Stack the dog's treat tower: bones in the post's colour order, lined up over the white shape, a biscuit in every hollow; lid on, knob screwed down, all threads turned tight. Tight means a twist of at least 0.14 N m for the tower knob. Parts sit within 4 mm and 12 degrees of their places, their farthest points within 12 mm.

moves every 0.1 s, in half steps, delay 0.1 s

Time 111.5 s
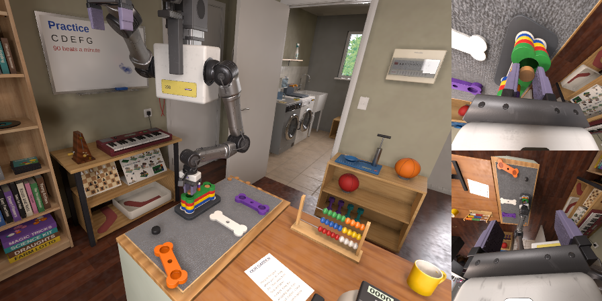C522 R419487429500600500407500538094e400473502 L464660489500600500409500541027e522611546

L500512500
hold
hold
hold
L500500500500500500510
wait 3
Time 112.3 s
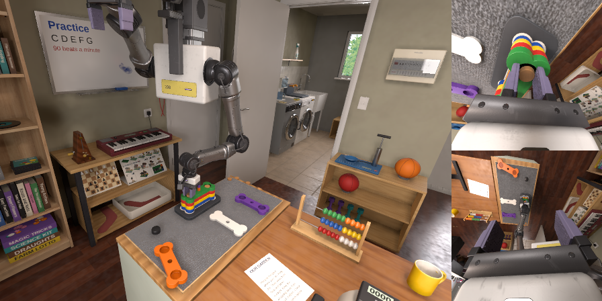C522 R419487429500600500407500538094e400473502 L463662489500600500409500542027e522611546

hold
hold
hold
hold
L494484492500500500540
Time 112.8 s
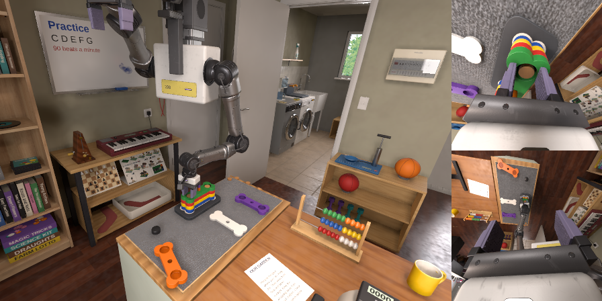C522 R419487429500600500407500538094e400473502 L463662489500600500409500542037e522611546

L489470480500498500540
L480464459500492500540
L478470444500482500540
L477484432500474500540
L479498426500468500532
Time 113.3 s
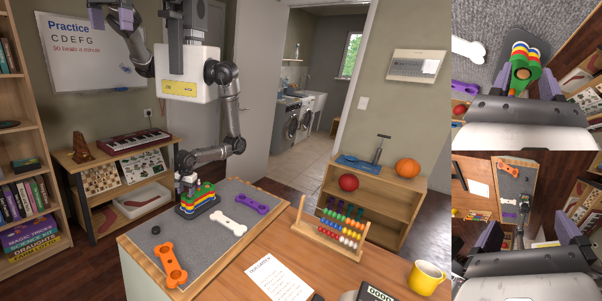C522 R419487429500600500407500538094e400473502 L459655480500600500406500533060e514613538

L482510424500464500500
L483518425500462500500
L485524427500462500500
L485528427498464499500
L487530428498464499500
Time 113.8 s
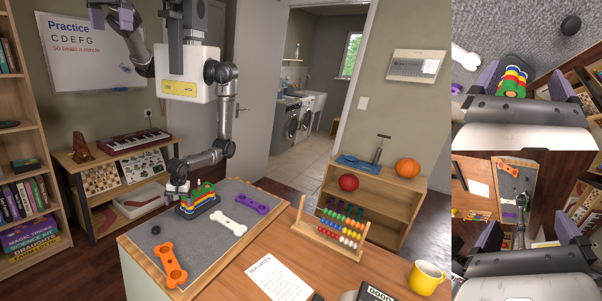C522 R419487429500600500407500538094e400473502 L455659462500600501400500504087e502613529

L489532428499464502500
L489532428499464502500
L487532428498464499500
L486532430498464499500
L489532428500464500500
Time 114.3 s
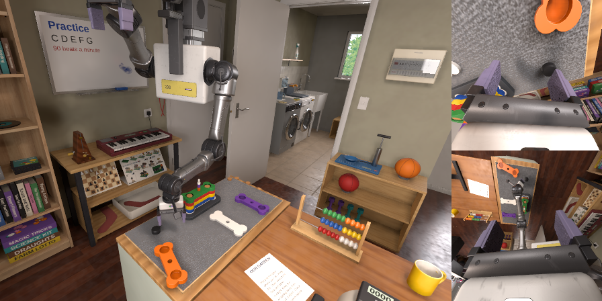C522 R419487429500600500407500538094e400473502 L450668442500600500405500468087e487608511

L491532429500468500500
L488528432498474499500
L490524447498486499500
L493516465500494500500
L499508481
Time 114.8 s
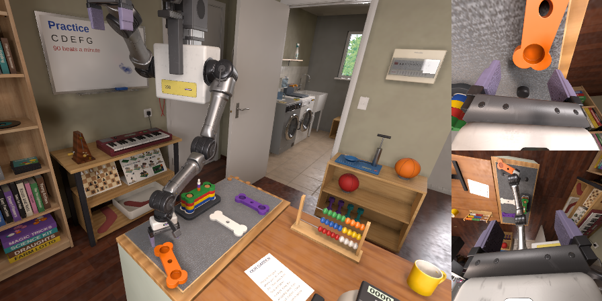C522 R419487429500600500407500538094e400473502 L447675426500600500414500448087e479600496

hold
hold
hold
L500518500
L500534500
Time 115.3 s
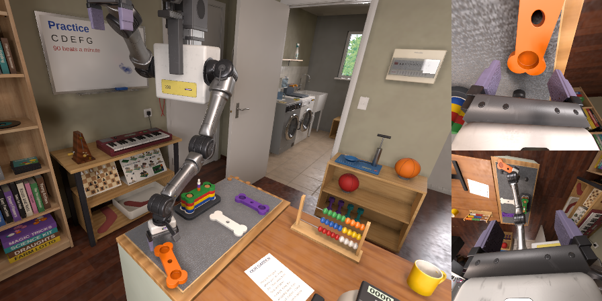C522 R419487429500600500407500538094e400473502 L447677424500600500415500448087e478597491

L500538500
L500532500
L500526500
L499516502
L500506500
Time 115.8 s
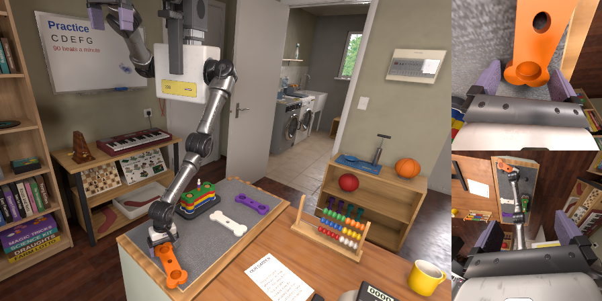C522 R419487429500600500407500538094e400473502 L447685424500600500415500447087e475593485

hold
L500500500
L500500500500502500477
hold
L500500500500500500500
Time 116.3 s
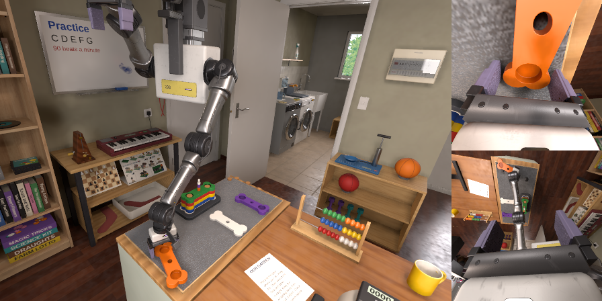C522 R419487429500600500407500538094e400473502 L447686424500600500415500448087e475592484

hold
hold
hold
L500498500
L499482502
L502462507
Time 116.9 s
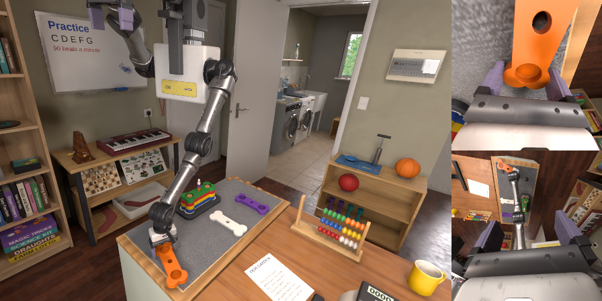C522 R419487429500600500407500538094e400473502 L447686424500600500415500448075e475592484

L510450524500504500500
L517444538500508500500
L522442550500512500500
L526438563500522500500
L531438577500534500500
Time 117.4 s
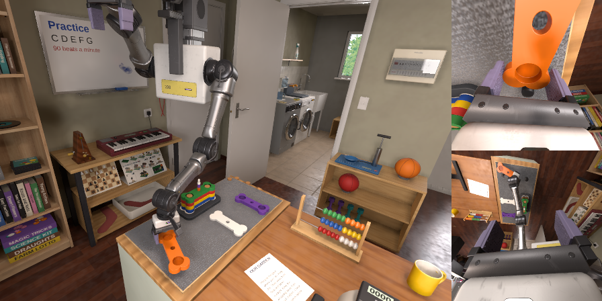C522 R419487429500600500407500538094e400473502 L450673431500600500412500452075e483604502

L533442584501540498500
L533446582501540498500
L533450582500538500500
L535452584500540500500e570510563
L534454586500540500500e573504560
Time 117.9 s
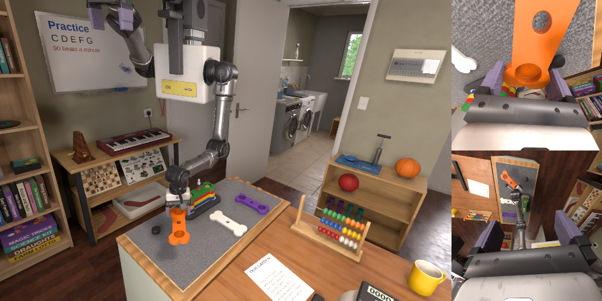C522 R419487429500600500407500538094e400473502 L460656454500600500401499486075e501613527

L535454584500540500500
L534458586502540499500
L536462589501540498500
L536466589500540500500
L536470593500540500500
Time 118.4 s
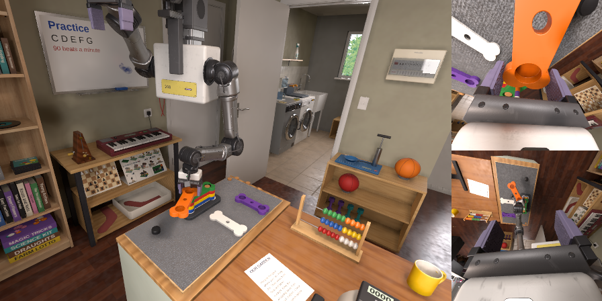C522 R419487429500600500407500538094e399473502 L468646474500600500402500519075e516612539

L536478593502540501500
L538484594502538501500
L538492594500538500500
L538498596500536500500
L537504591500528500500
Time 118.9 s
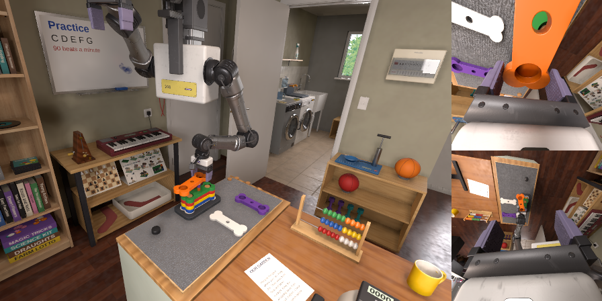C522 R419487429500600500407500538094e399473502 L478640498500600500415500552075e538604554

L533508577500518500500
L522514556
L512516532500502500500
hold
L501502502
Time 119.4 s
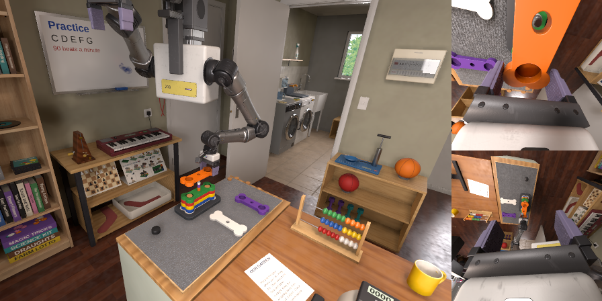C522 R419487429500600500407500538094e399473502 L486643516500600500423500564075e551594565

hold
hold
L500516500
L500532500
L500534500
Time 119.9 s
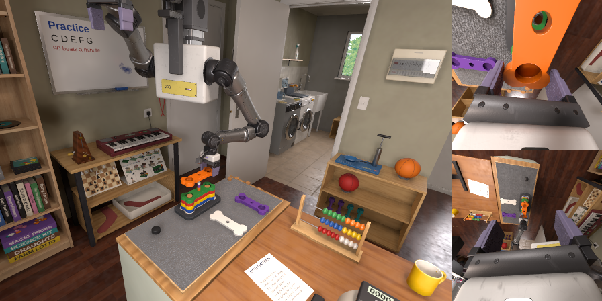C522 R419487429500600500407500538094e399473502 L486645516500600500423500564075e551594565

L501526498
L501526498
L500534500
L500544500
L500548500
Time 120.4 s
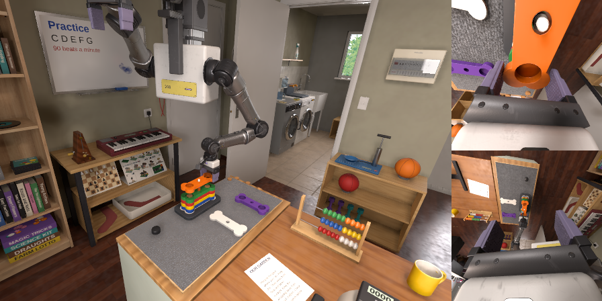C522 R419487429500600500407500538094e399473502 L486653516500600500423500564075e550594565

L500540500
L498526499
hold
L500502500
hold
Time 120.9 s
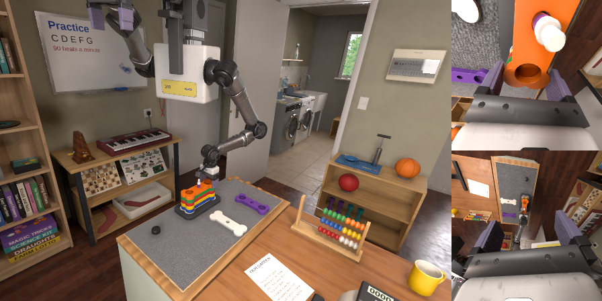C522 R419487429500600500407500538094e399473502 L486661516500600500423500564075e548596565

hold
L500500500
hold
hold
hold
L500500500500500500510
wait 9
L500494500
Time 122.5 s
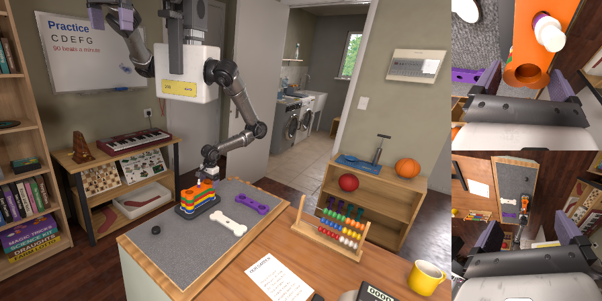C522 R419487429500600500407500538094e399473502 L486661516500600500423500564085e548596565

L500476500
L505462505500502500460
L511456520500506500460
L517464536500510500460
L523482550500518500500
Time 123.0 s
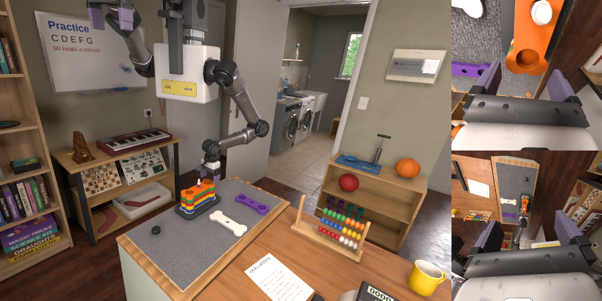C522 R419487429500600500407500538094e399473502 L487654519500600500425500566085e551593566

L530502558500528500460
L534514563501534498463
L532522563500536500500
L530528562500536500500
L531532560500538500500
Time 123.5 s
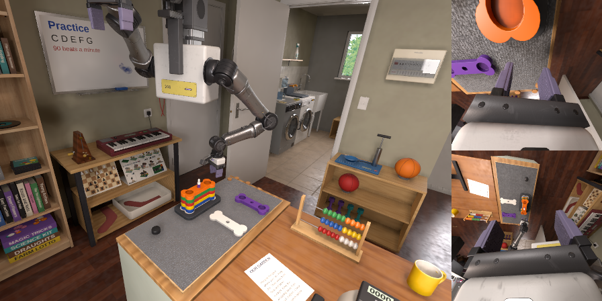C522 R419487429500600500407500538094e399473502 L495656534500600500446500584043e563583569

L529534560500538500500
L529534560500536500500
L529534560500536500500
L531534560500538500500
L532534559500538500500
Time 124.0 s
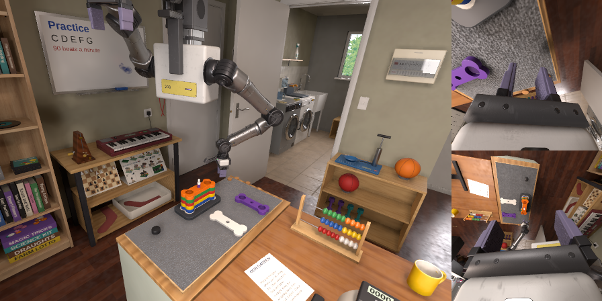C522 R419487429500600500407500538094e399473502 L504665550500600500477500597037e570575568

L530534558500536500500
L530534558500536500500
L529534560500534500500
L529534560502530501500
L526532557502522501500
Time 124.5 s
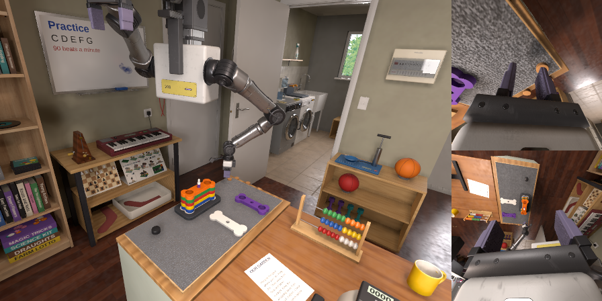C522 R419487429500600500407500538094e399473502 L512674565500600500509500600037e572572567

L521524543501512498500
L513516528
L507508512500502500500
L503502503
hold
